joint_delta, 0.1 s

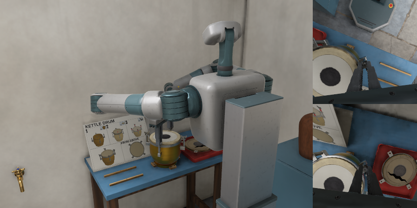R joints 93 20 -115 86 -85 67 60, 652 -92 203, -1 0 -100, 6 -100 0, 13. L joints 81 29 -99 118 -103 82 -59, 487 87 201, 0 0 -100, -50 87 0, 13. Torso joints 828. Base. Camera -806 794 950, 83 -45 -33, -48 -88 -3

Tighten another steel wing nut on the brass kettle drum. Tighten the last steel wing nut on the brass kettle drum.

R500500500499501501504533 L500500500499501500494533 B500500500
